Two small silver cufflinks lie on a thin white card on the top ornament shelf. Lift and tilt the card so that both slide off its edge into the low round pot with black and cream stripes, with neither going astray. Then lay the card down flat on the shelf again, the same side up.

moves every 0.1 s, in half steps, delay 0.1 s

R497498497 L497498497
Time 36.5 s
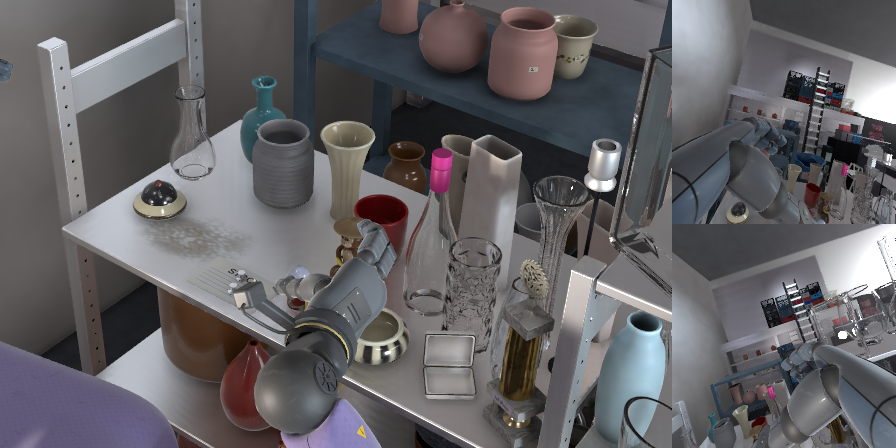C536 R501671472472535589585465540083t517489604i526592607m507592607e530726399 L393676559590543490473537411083t517511604i526408607m507408607e326737562

Rt509506502i500503499m500503499
Rt536528499i500511497m500511497
Rt550554486i500527488m500527488
Rt539573469i500527486m500527486
Rt503575459i500521486m500521486
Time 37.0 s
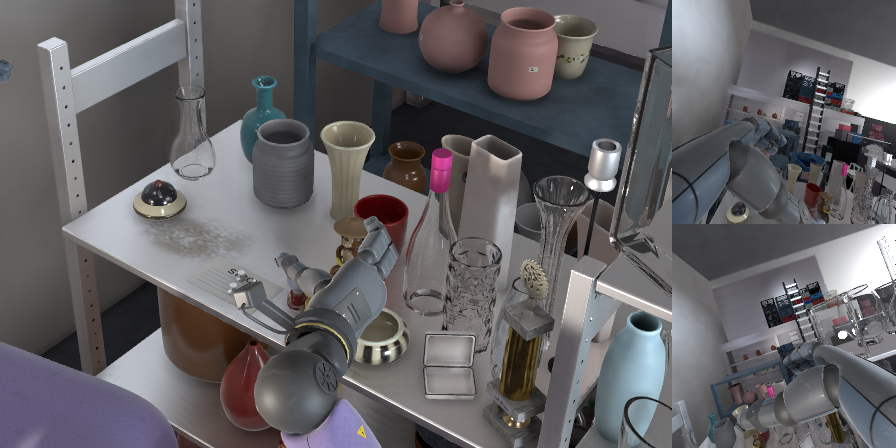C536 R501671472472535589585466540076t551513604i526604603m507604603e530726399 L393676559590543490473537411083t517511604i526408607m507408607e326737562

Rt483552470i500511491m500511491
Rt483523488i500506494m500506494
Rt490506498i500501500m500501500
Rt494501502i500481515m500481515
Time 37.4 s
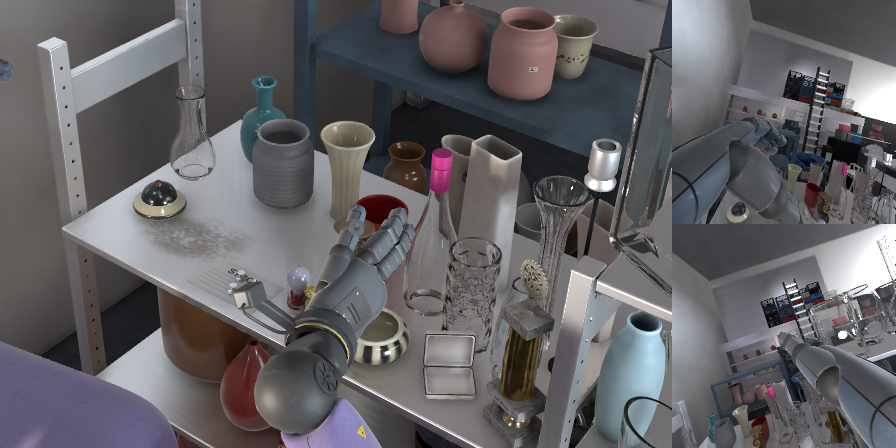C536 R501671472472535589585466540025t557585564i526625589m507625589e530726399 L393676559590543490473537411083t517511604i526408607m507408607e326737562

Rt493500502i500447525m500447525
Rt494498502i500430518m500430518
Rt495498501i500441505m500441505
Rt497499500
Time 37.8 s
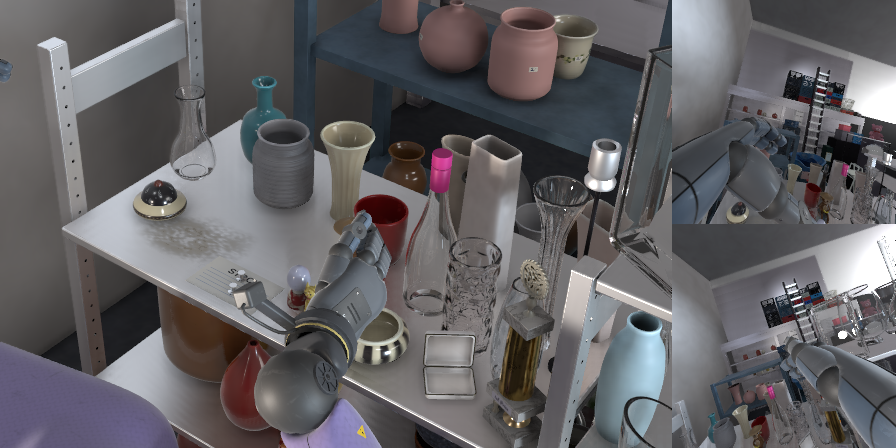C536 R501671472472535589585466540000t549586566i526580613m507580613e530726399 L393676559590543490473537411083t517511604i526408607m507408607e326737562

Rt498500500i500486496m500486496
Rt499500500i500490496m500490496
hold
Rt499499500
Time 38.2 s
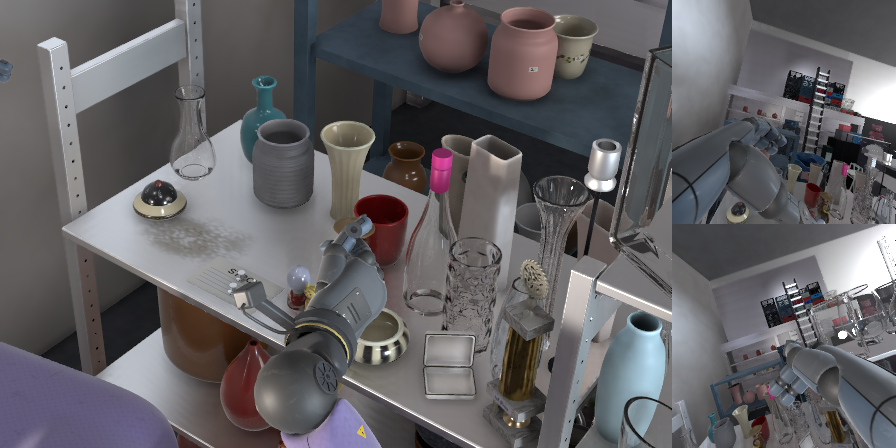C536 R501671472472535589585466540000t545585567i526546608m507546608e530726399 L393676559590543490473537411083t517511604i526408607m507408607e326737562

hold
Rt499500500i500499500m500499500
R496498498
hold
hold
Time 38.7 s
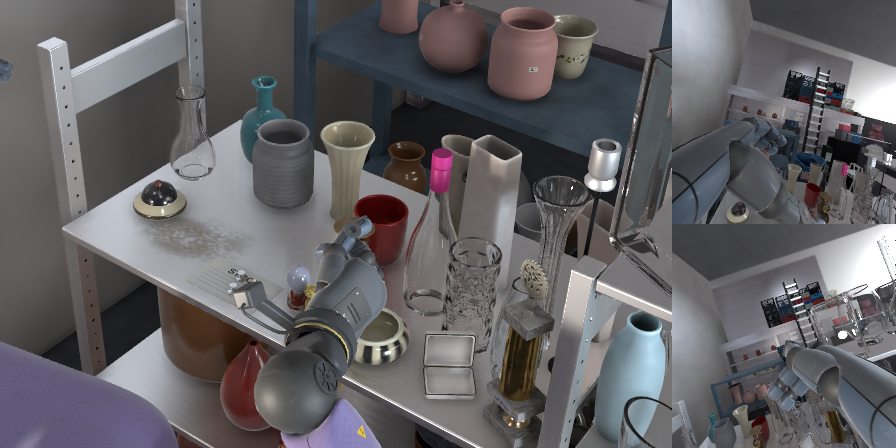C536 R501671472472535589585466540000t544584567i526541607m507541607e530726399 L393676559590543490473537411083t517511604i526408607m507408607e326737562

R498500504
R501506513
R508516529499500499500e513514529 Le499500501
R514526547e518524546
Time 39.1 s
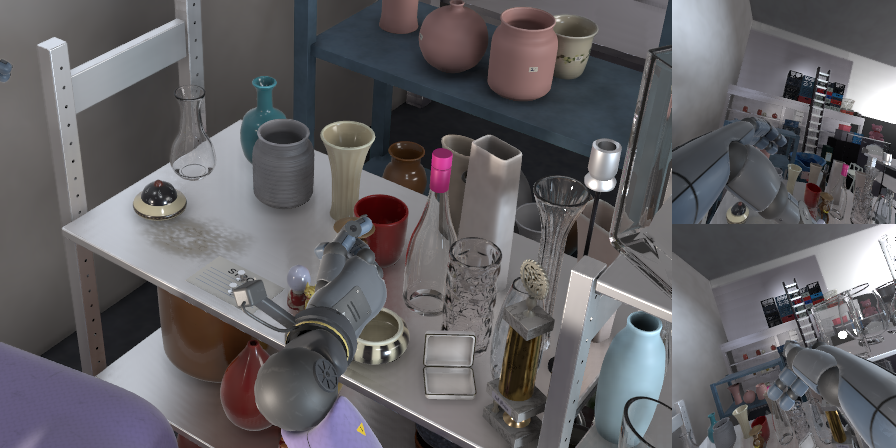C536 R501672473472535589585466540000t544585567i526541607m507541607e531726399 L393676559590543490473537411083t517511604i526408607m507408607e326737562

R516536564499500496500e517528550
R519544578e513532543
R515542577497500497500e508516523
R506540568496500496500e503502509 Le501500501
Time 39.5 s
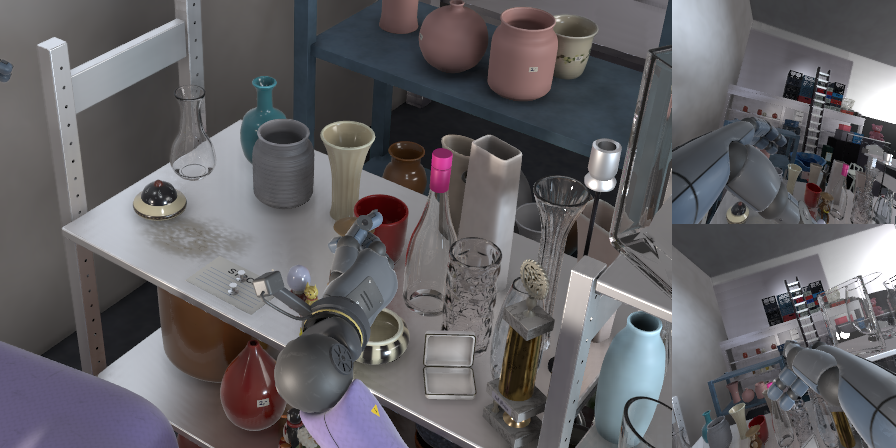C536 R506680487473537589584465540000t544585567i526541607m507541607e535732409 L393676560590543490473537411083t517511604i526408607m507408607e326737562

R499538564496502493500e506500527 Le501500501
R491540572493502490500
R482540580491502487500
R470544585486502485500
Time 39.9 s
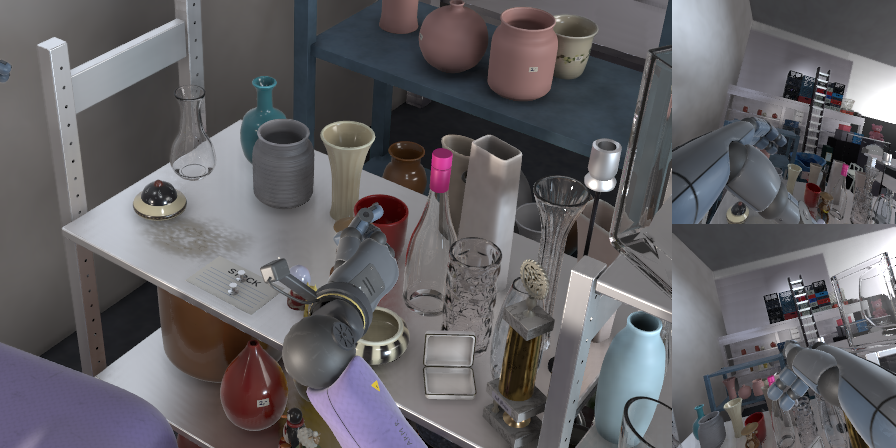C536 R507689503476541588583462541000t544585567i526541607m507541607e537733417 L393676559590543491473537411083t517511604i526408607m507408607e326737562

R461544584486502483500
R454542579485502481500
R452542575485502481500
R452540575485502481500
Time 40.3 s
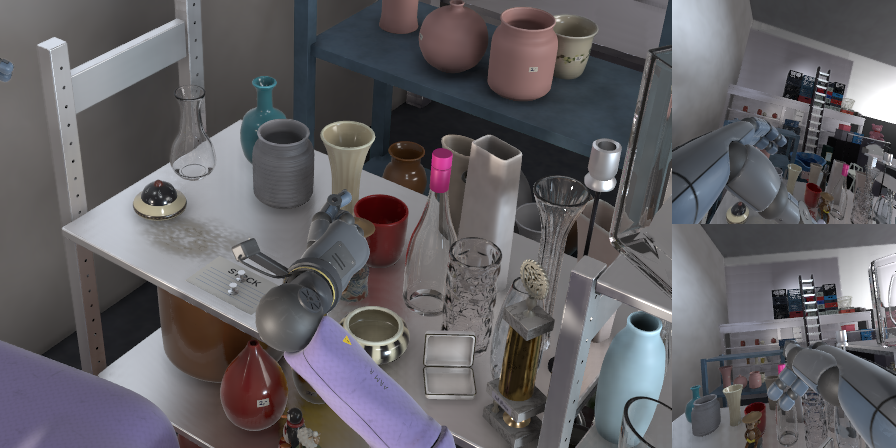C536 R500700522482553583579457544000t544585567i526541607m507541607e537736443 L393676560590543490473537411083t517511604i526408607m507408607e326737562

R454542576485504481500
R454542579485504481500
R454542579485502481500e464494578
R455542578485502481500
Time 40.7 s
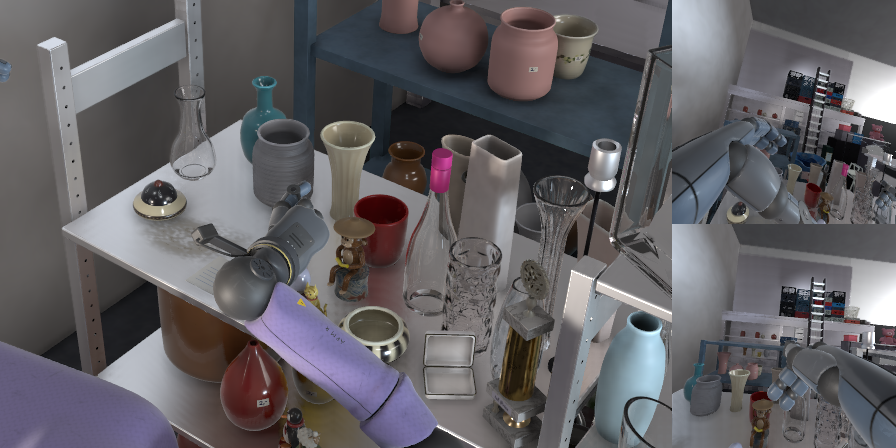C536 R491710540493565576574452548000t544585567i526541607m507541607e530736465 L393676559590543491473537411083t517511604i526408607m507408607e326736562

R455542578485502481500
R455542578485502481500
R457540576485504481500
R455540578485504481500e443490562
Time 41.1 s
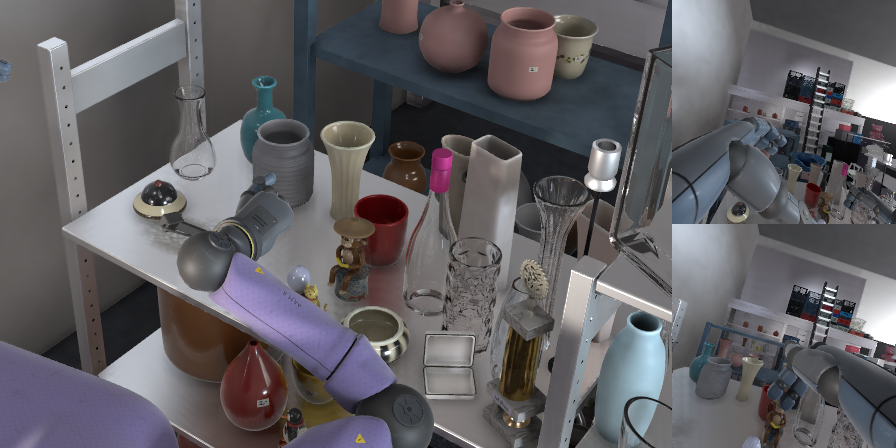C536 R482720558503574567567448553000t544585567i526541607m507541607e520735480 L393676560590543490473537411083t517511604i526408607m507408607e326736562

R455542578486502483500e444488555
R462548577486502483500e443496551
R471554574485502481500
R482552569486502483500
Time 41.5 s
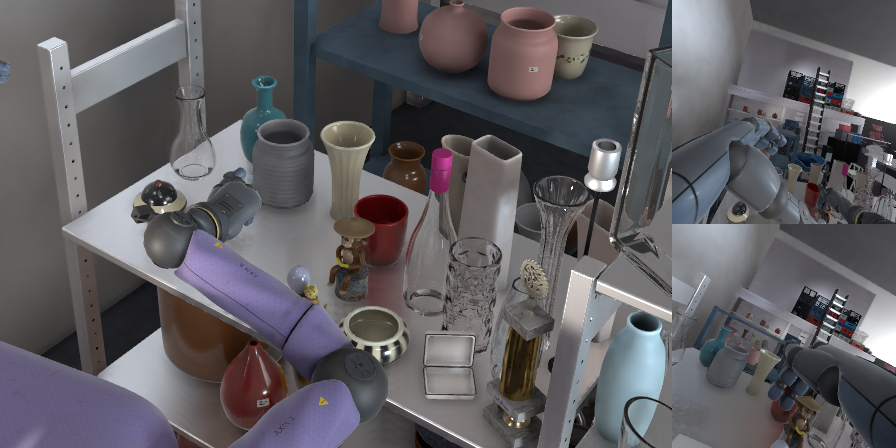C536 R473731576515580558561446558000t544585567i526541607m507541607e508733493 L392676560590543490473537411083t517511604i526408607m507408607e326737562

R491558561488502484500
R503564552489502486500
R511564547491502487500
R517558539492500488500
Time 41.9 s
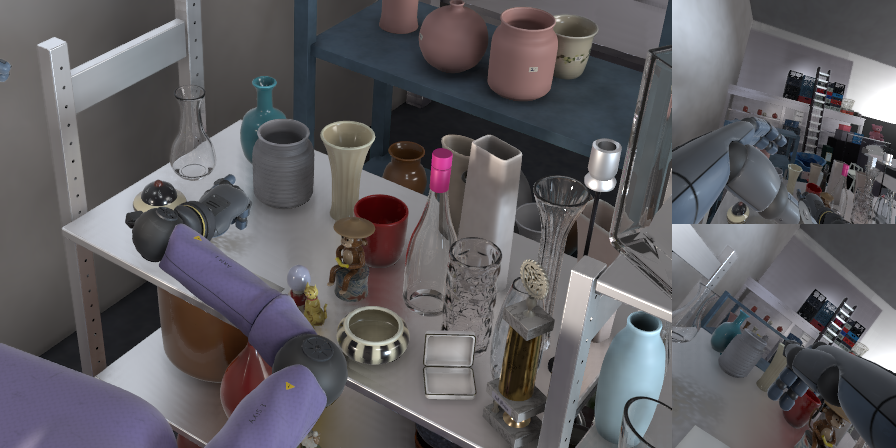C536 R470745591527583548556446563000t544585567i526541607m507541607e497736500 L392676560590543490473537411083t517511604i526408607m507408607e326736562

R520552530493500490500e478514509
R518538519496500493500e486510505
R511522509497500497500e490506504
R506512500
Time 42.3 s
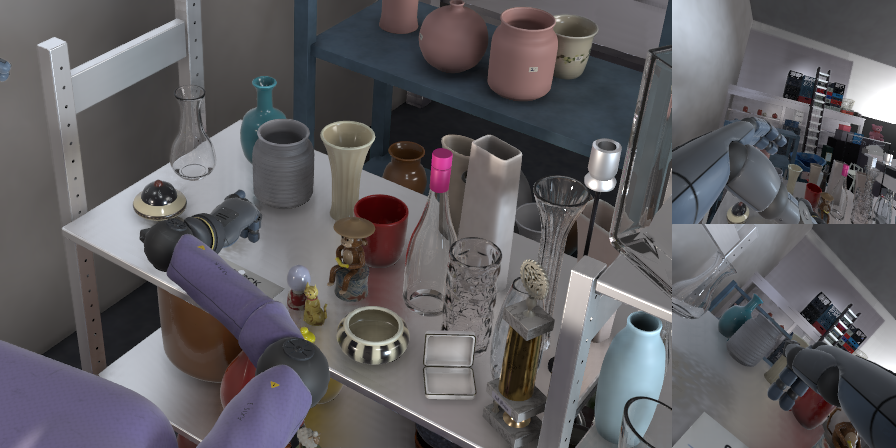C536 R474757599533584544552445566000t544585567i526541607m507541607e492739502 L392676560590543490473537411083t517511604i526408607m507408607e326736562

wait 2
R502496496
hold
R502500496
R503504494500502500500
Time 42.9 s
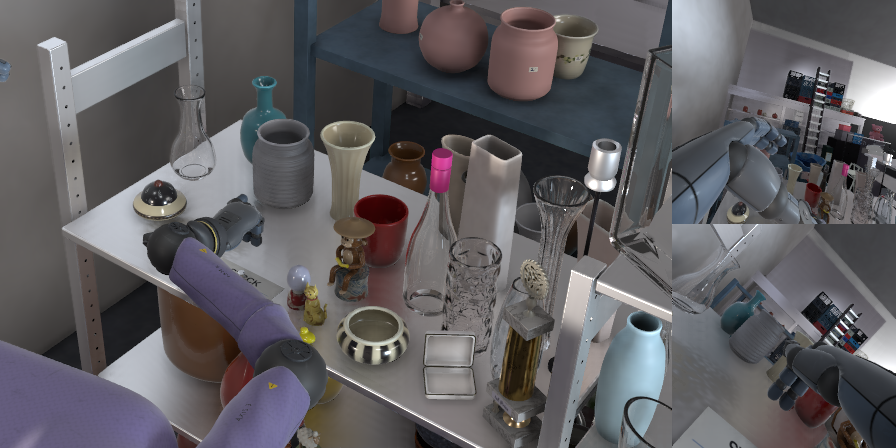C536 R475759599533584543552446566000t544585567i526541607m507541607e491740502 L392676560590543490473537411083t517511604i526408607m507408607e326736562

R507514490
R510526488500504500500
R513530488
R510528490500502500500
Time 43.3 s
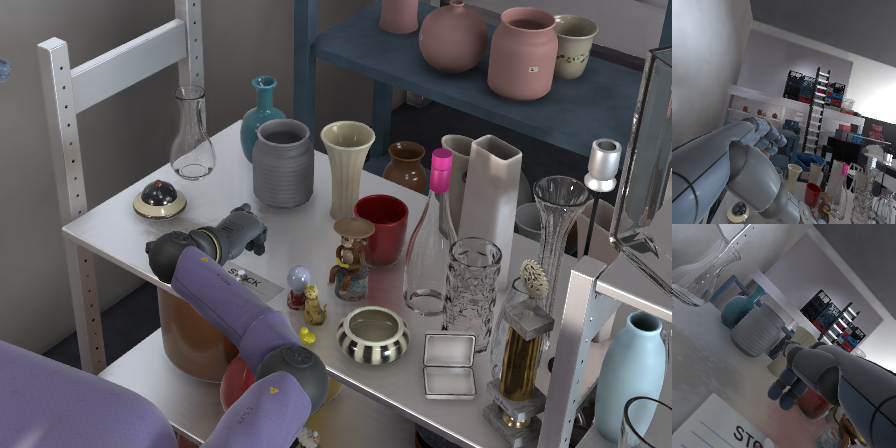C536 R476764598535584542553446565000t544585567i526541607m507541607e492742502 L392676560590543490473537411083t517511604i526408607m507408607e326736562

R507522493
R503520494500502500500
R500516494
R499512496
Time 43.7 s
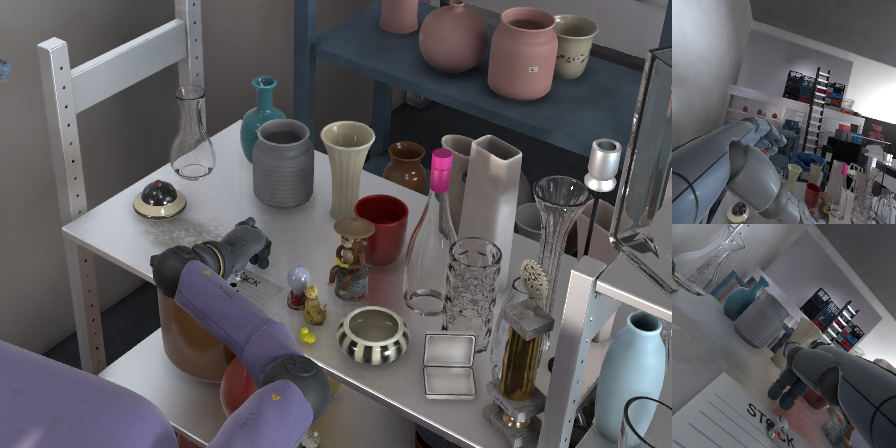C536 R477769598535584541554446564000t544585567i526541607m507541607e493745501 L392676560590543490473537411083t517511604i526408607m507408607e326736562

R500508497
R502504496
hold
hold
R499500493
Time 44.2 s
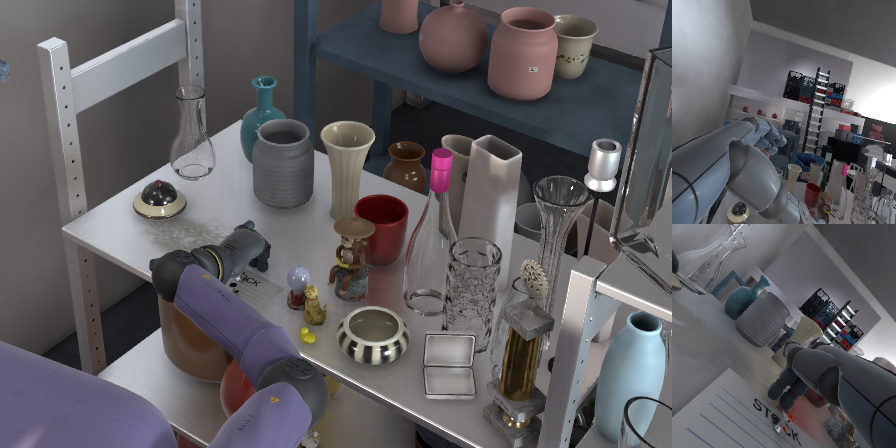C536 R477770597535584542554445564000t544585567i526541607m507541607e492746501 L392676560590543490473537411083t517511604i526408607m507408607e326736562

R496498490
R495498486500502500500
R495498483500504500500i500499499e499496501
R492498477500510500500e494496503
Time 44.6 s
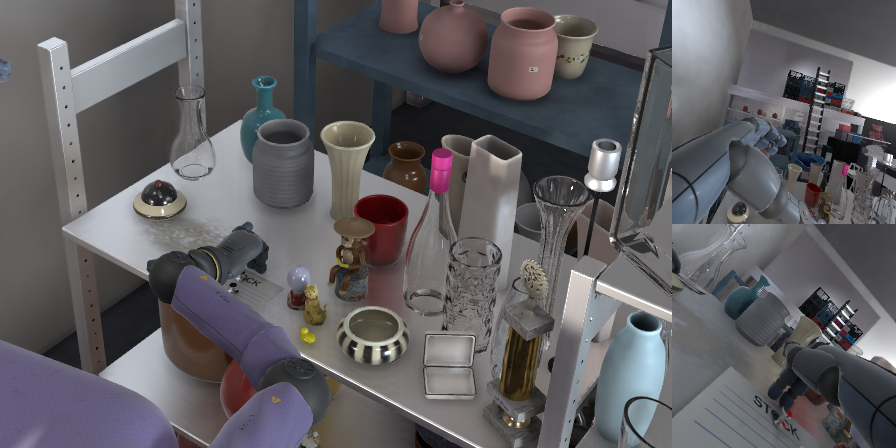C536 R476770596536584541555445564000t544585567i526541607m507541607e492747501 L392676560590543490473537411083t517511604i526408607m507408607e326736562

R488498470500514500500i500498499e489500505
R483496464500516500500
R483496461501520501500
R487498463501520501500i500499500
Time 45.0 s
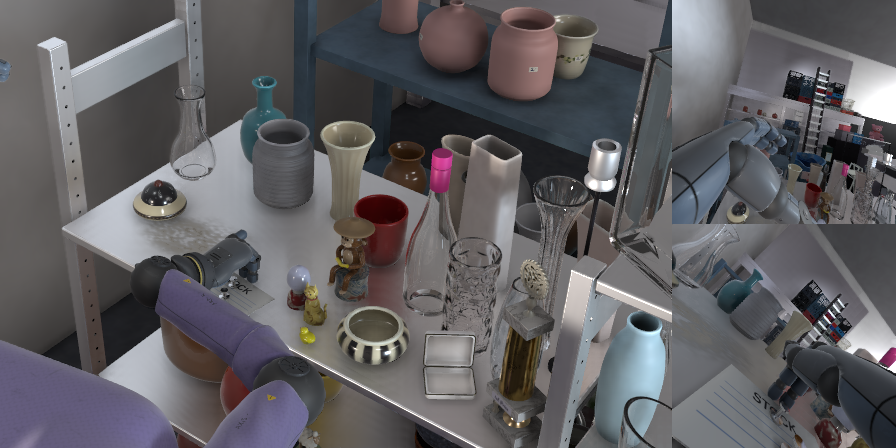C536 R473770590540584537561446557000t544585567i526540607m507540607e491746502 L392676560590543490473537411083t517511604i526408607m507408607e326736562

R488498467500516500500i500501500
R491498476500510500500i500501500
R496496484500506500500i500500499
R500488492i500499500
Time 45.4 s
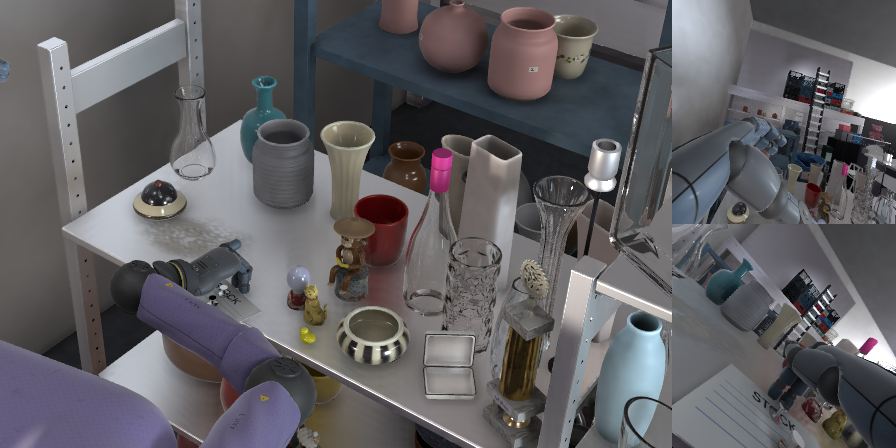C536 R471770584543584533567446551000t544585567i526541607m507541607e488748503 L392676560590543490473537411083t517511604i526408607m507408607e326736562

R503478497501500499500
R503466494504496496500
R503458489509490492500
R503460480512482489500e539482486
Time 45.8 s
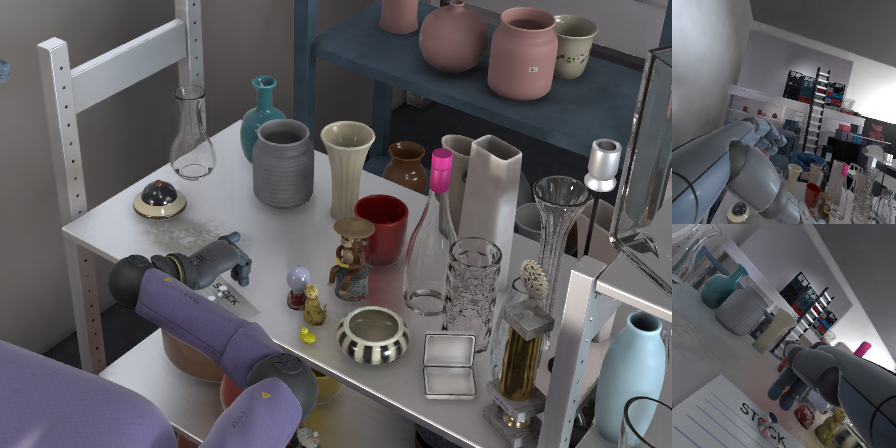C536 R471765584545582535565443550000t544585567i526540607m507540607e489746503 L392676560590543490473537411083t517511604i526408607m507408607e326736562

R504464475515476486500e547482480
R504466472516476485500e547486477
R501466472516476485500
R499468473516476485500
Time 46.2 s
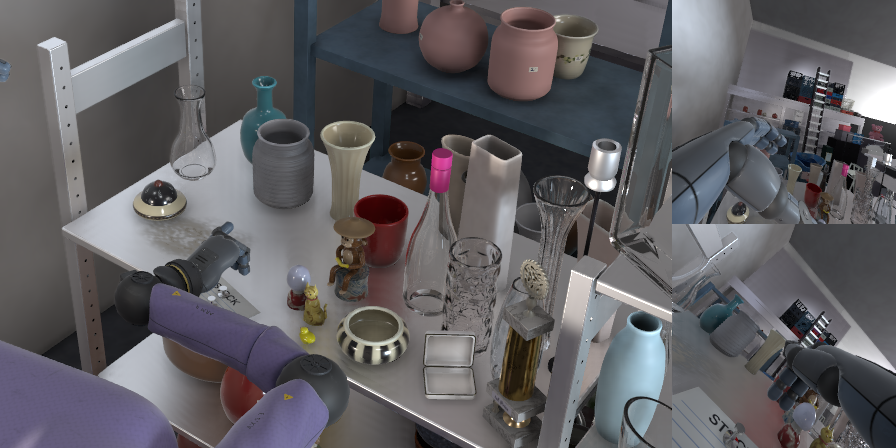C536 R471757580546572552549431553000t544585567i526540607m507540607e498742499 L392676560590543490473537411083t517511604i526408607m507408607e326736562

R501472475515478486500
R501476480510484490500
R500484486506492495500
R500492492503496497500
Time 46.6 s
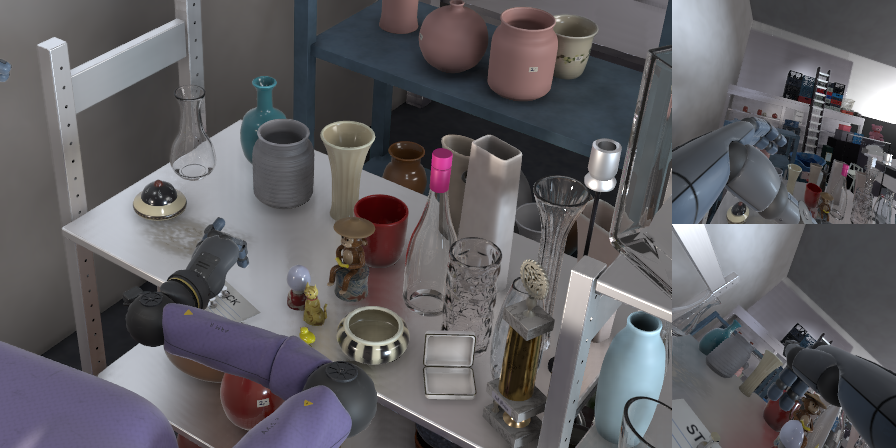C536 R471751576543563565535422552000t544585567i526540607m507540607e506740494 L392676560590543490473537411083t517511604i526408607m507408607e326736562

R499498496501498499500
R500498497
hold
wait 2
R500496494
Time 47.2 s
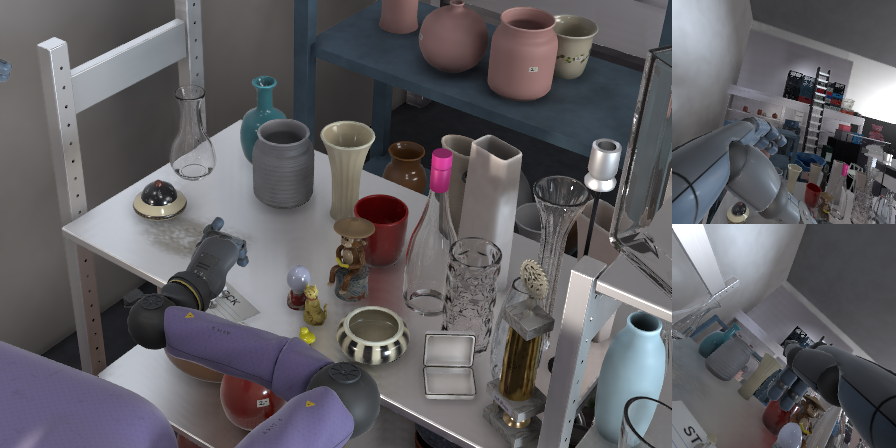C536 R471750576543562566534421552000t544585567i526540607m507540607e507740493 L392676560590543490473537411083t517511604i526408607m507408607e326736562

R502494493
hold
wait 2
Rt502498501i500502500m500502500
Rt513484514i500512503m500512503
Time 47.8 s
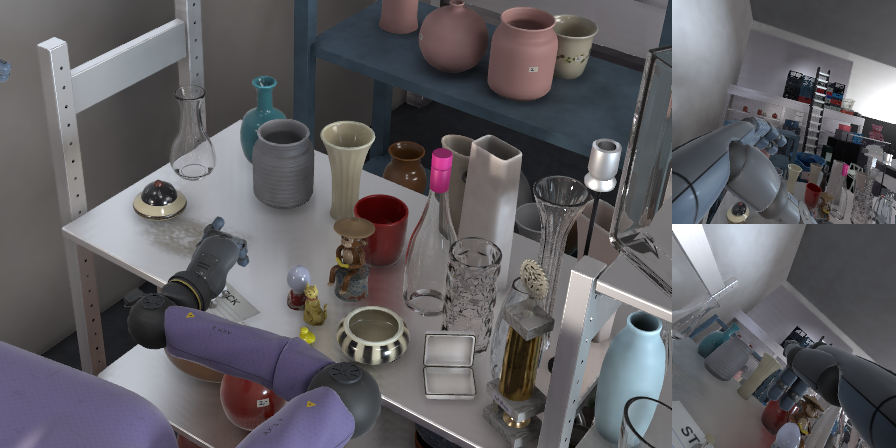C536 R471750575543562566534421551000t544585567i526540607m507540607e508740493 L392676560590543490473537411083t517511604i526408607m507408607e326736562

Rt511453532i500529504m500530504
Rt486425538i500538502m500538502
Rt465426525i500535498m500535498
Rt463444509i500526496
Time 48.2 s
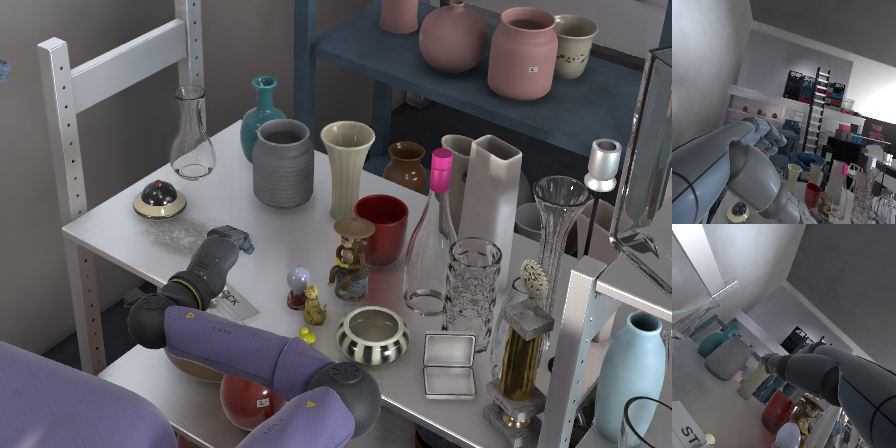C536 R471750575543562566534421551006t556545596i526566611m507566611e508740493 L392676560590543490473537411083t517511604i526408607m507408607e326736562

Rt479469497m500514496
Ri500507498m500507498
Rt495495498
R499498493501500499500t496511501i500492500m500492500
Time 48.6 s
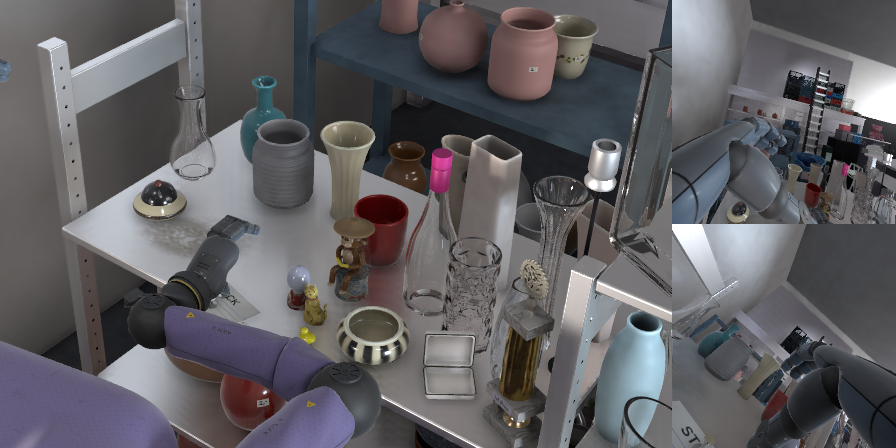C536 R471750575543562566534421551083t521491605i526591607m507591607e508740493 L392676560590543490473537411083t517511604i526408607m507408607e326736562

R495500489507500496500t497516501i500488500m500488500
R488502481514500492500t499515501
R480504470520498486500t499512500i500490500m500490500e493506504
R476504462526498484500t499513500i500489500m500489500e493508504
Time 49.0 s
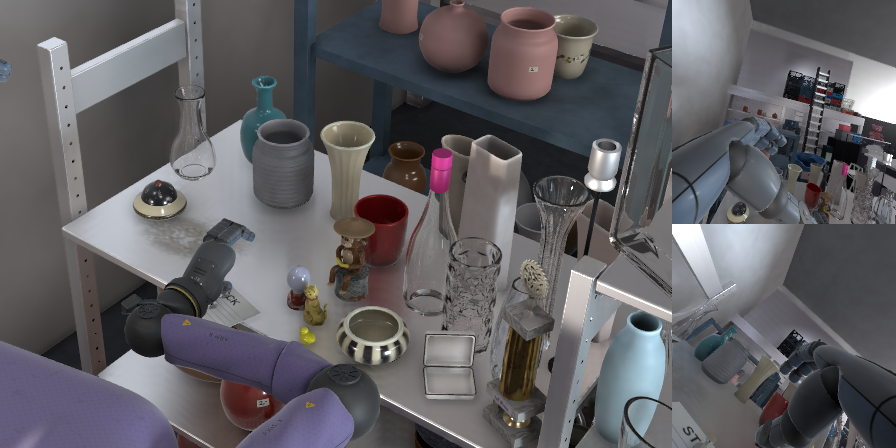C536 R470750573545556569531417547062t517504606i526581607m507581607e507741493 L392676560590543490473537411083t517511604i526408607m507408607e326736562

R473506460530496483500t500513500i500489500m500489500e490520504
R470512457530494483500t500506500i500488500m500488500e492538500
R468514454530492483500t500503500i500489500m500489500e493554493
R468520451529490484500t500502500i500494500m500494500e495564486
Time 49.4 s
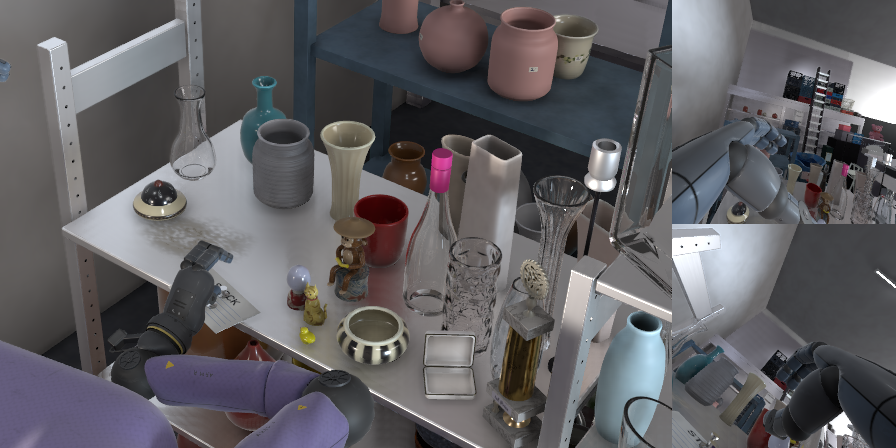C536 R464752566549534580518406529036t517517606i526568607m507568607e506746493 L392676560590543490473537411083t517511604i526408607m507408607e326736562

R468526451530486485500i500496500m500496500e499566479
R473536457527482488500i500497499m500498499e502570470
R483546470520482489500t501508499i500492498m500495499e505568462
R492554483516482493500t500502500i500499500m500499500e504558463
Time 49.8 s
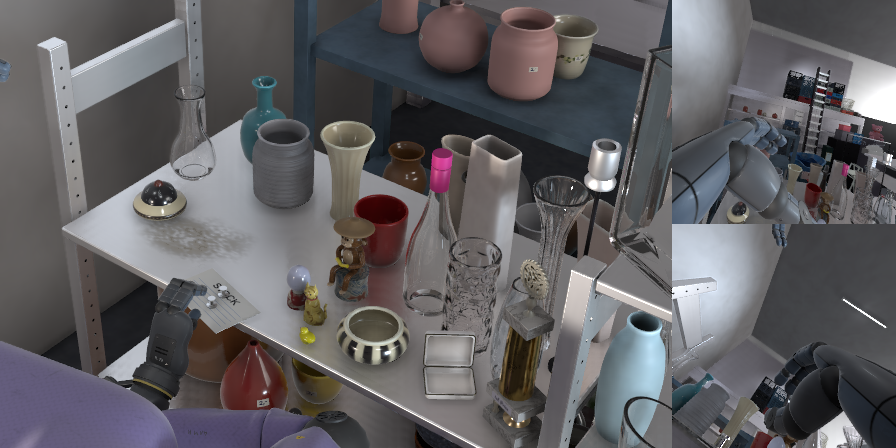C536 R457758557544511589505401510027t517518606i526561607m507561607e505760489 L392676560590543490473537411083t517511604i526408607m507408607e326736562

R499554496511484495500
R504548504507486496500
R508532514504490499500
R511516520t500499500
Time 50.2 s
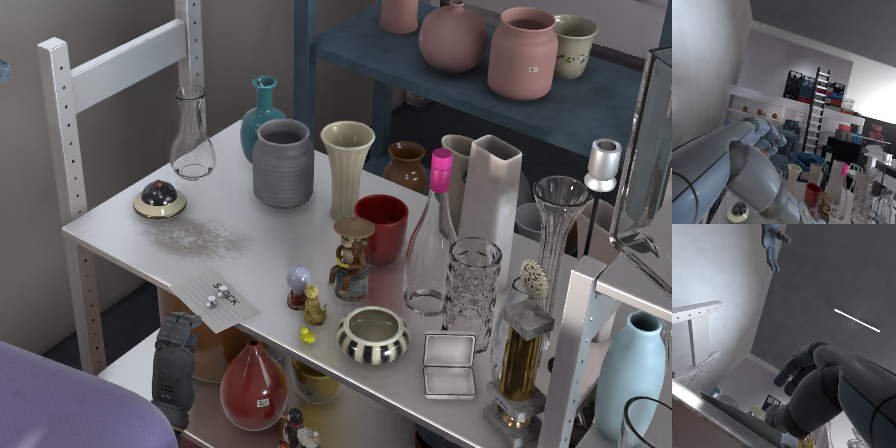C536 R456769556533501594500400501023t517521606i526560607m507560607e506769483 L392676560590543490473537411083t517511604i526408607m507408607e326736562

R511504523500498500500
R512498524
R512496524
R512498522
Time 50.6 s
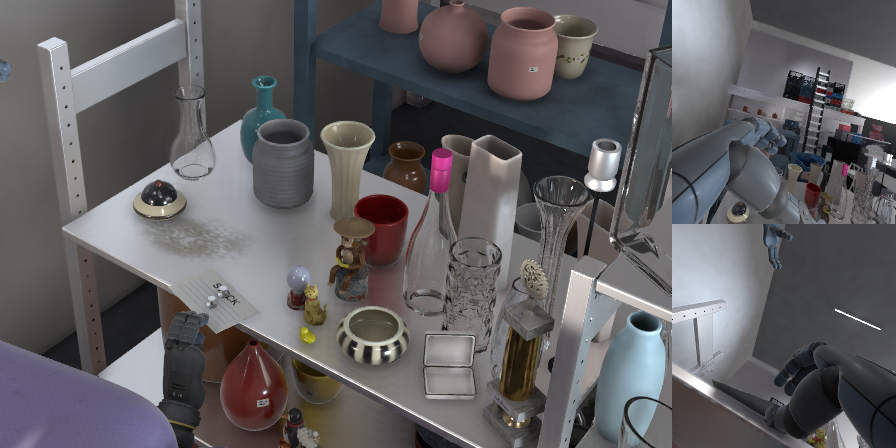C536 R458772561531500595500400500024t517520606i526560607m507560607e505769483 L392676560590543490473537411083t517511604i526408607m507408607e326736562

R509498519
R508496512
R504496504
hold
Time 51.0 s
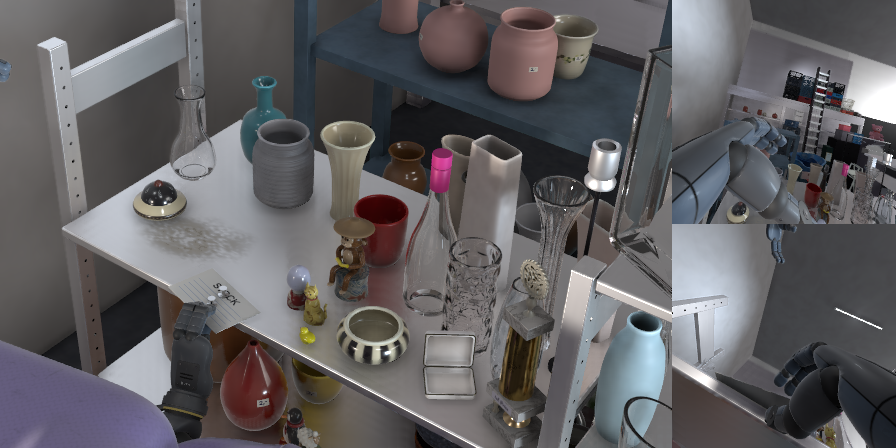C536 R460772566531500595500400500024t517520606i526560607m507560607e505769484 L392676560590543490473537411083t517511604i526408607m507408607e326736562

hold
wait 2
R503498494t500506500i500494500m500494500
R503500494
R503500494i500494500m500494500
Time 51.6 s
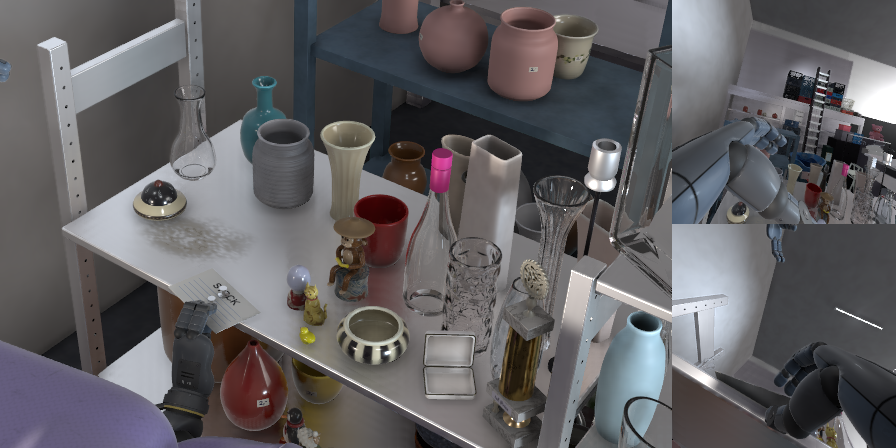C536 R461772566531500595500400500022t517521606i526559607m507559607e505769484 L392676560590543490473537411083t517511604i526408607m507408607e326736562

Rt500505500i500494500m500494500e500492506
Rt500505500i500494500m500494500
Rt500505500i500494500m500494500
Rt500505500i500494500m500494500
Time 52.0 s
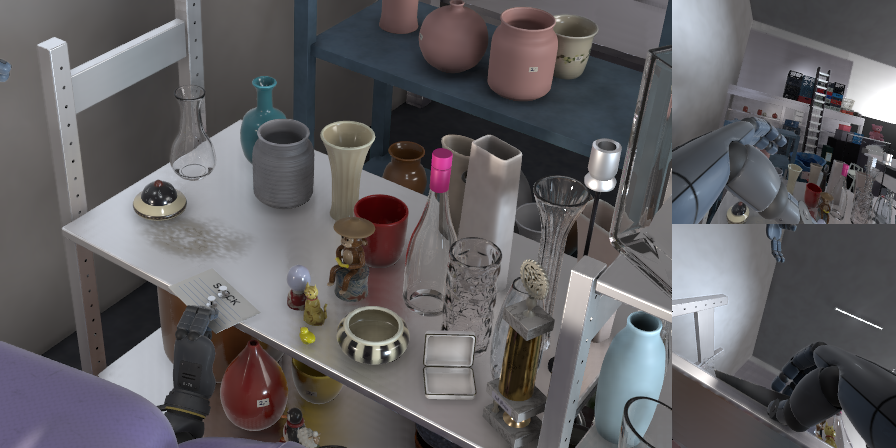C536 R461772566531500595500400500007t517528606i526551607m507551607e505768485 L392676560590543490473537411083t517511604i526408607m507408607e326736562

Rt500505500i500495500m500495500
R500496497503500500500t500503500i500498500m500499500
R500496497507500499500t500505498i500497498m500499499
R500498497511500500500t500509497i500495497m500497498
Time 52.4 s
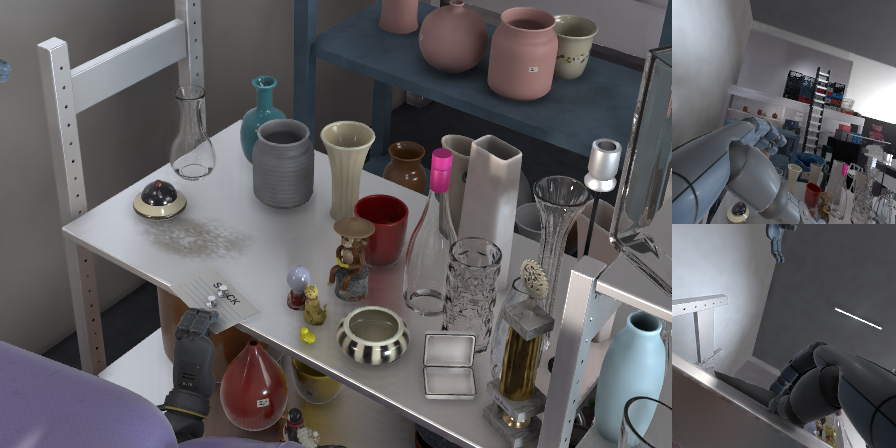C536 R461772566531500595500400500000t517531607i526546608m507546608e505768485 L392676560590543490473537411083t517511604i526408607m507408607e326736562

R499496496516500502500t500508497
R499496496517500501500t501508497i500493497m500496498
R500496497516500502500
R500496497513500502500
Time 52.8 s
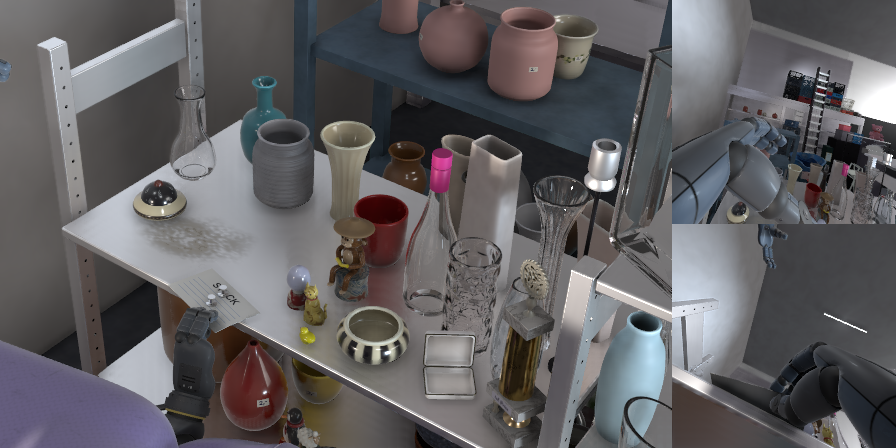C536 R461772566531490594500401489000t517532606i526546607m507546607e502770486 L392676560590543490473537411083t517511604i526408607m507408607e326736562

R500496494508500500500
hold
hold
hold
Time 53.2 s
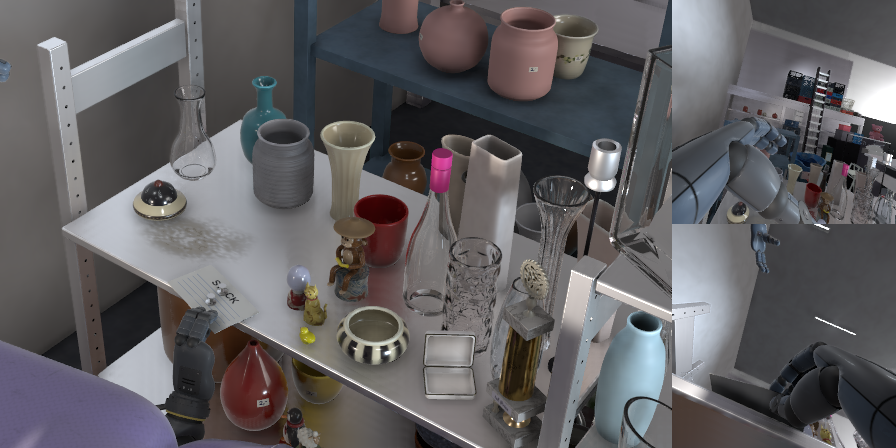C536 R461771566531484594501401483000t517532605i526546607m507546607e500771486 L392676560590543490473537411083t517511604i526408607m507408607e326736562

R500492497502500496500
R500488497502500493500
R503486497502500493500
R502488496502500493500
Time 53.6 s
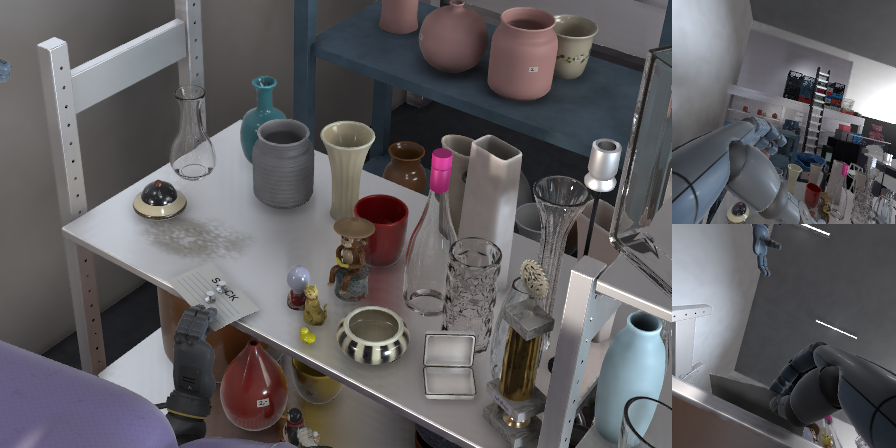C536 R461770566531482594497402482000t517532605i526546607m507546607e501770486 L392676560590543490473537411083t517511604i526408607m507408607e326736562

R502492496
R500496497500500497500
hold
hold
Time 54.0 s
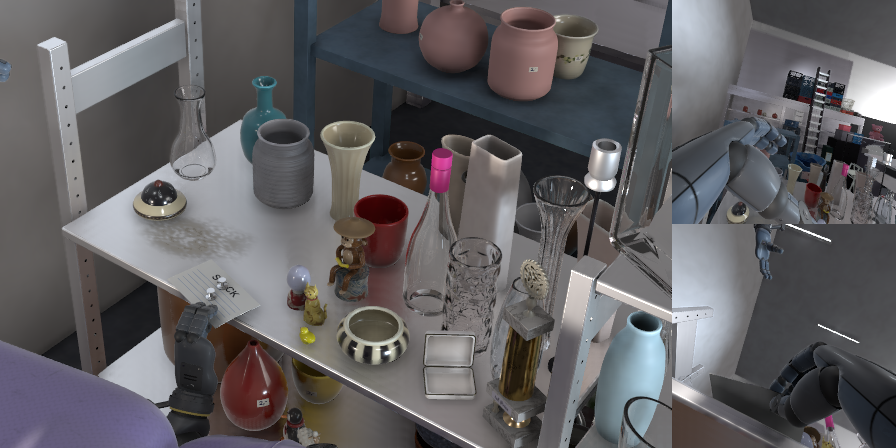C536 R461769566530481593494402482000t517532605i526546607m507546607e502769486 L392676560590543490473537411083t517511604i526408607m507408607e326736562

R499492493
R497484491499500501500
R499474487496500501500
R501466480496500501500
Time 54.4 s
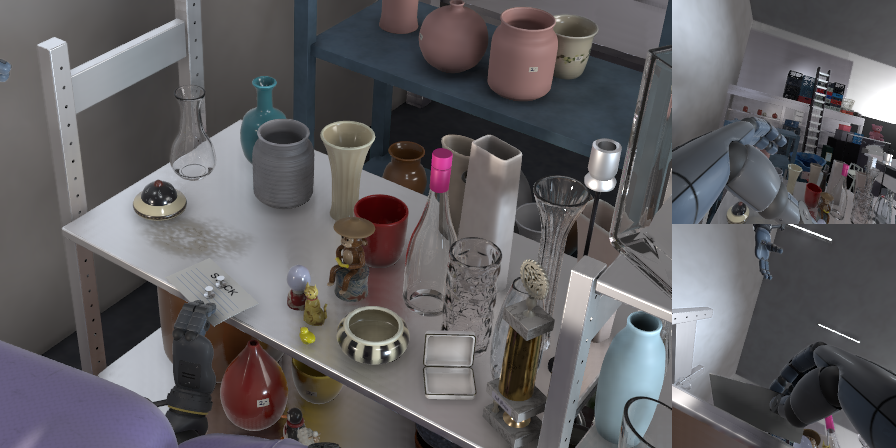C536 R460767566530482594495402483000t517532605i526546607m507546607e503768486 L392676560590543490473537411083t517511604i526408607m507408607e326736562

R508460471496498501500
R518460464496496501500e540470481
R533462453499494501500e551468469
R546466443500492500500e558470454
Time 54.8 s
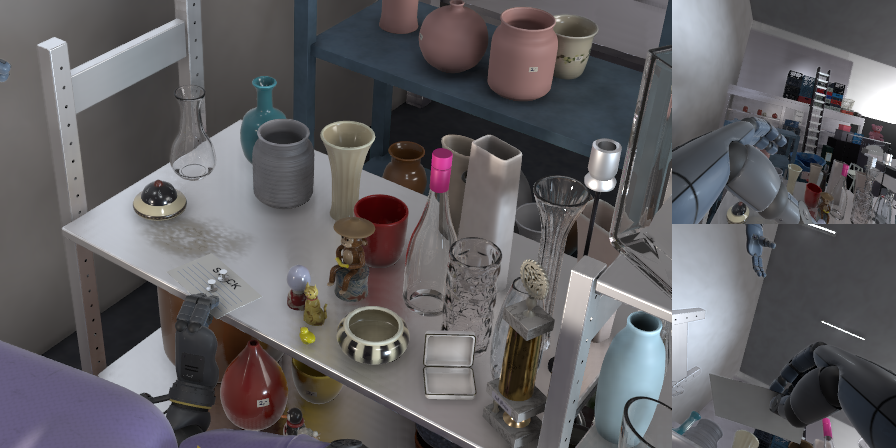C536 R463759559528486595496401486000t517532605i526546607m507546607e510764483 L392676560590543490473537411083t517511604i526408607m507408607e326736562

R557470441500492500500e563468441
R567474440500490500500e563466430
R575482440500488500500e562464417
R584488440500488500500e557464408
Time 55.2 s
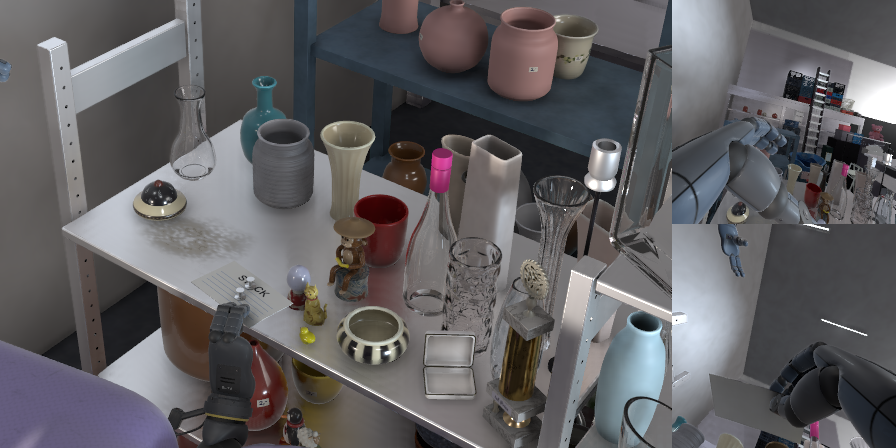C536 R476753547521486597497401486000t517532605i526546607m507546607e523756470 L392676560590543490473537411083t517511604i526408607m507408607e326736562

R591494442500488500500e548464402
R589498446501488501500e538468404
R588498450501488501500e527470412
R581500457500490500500
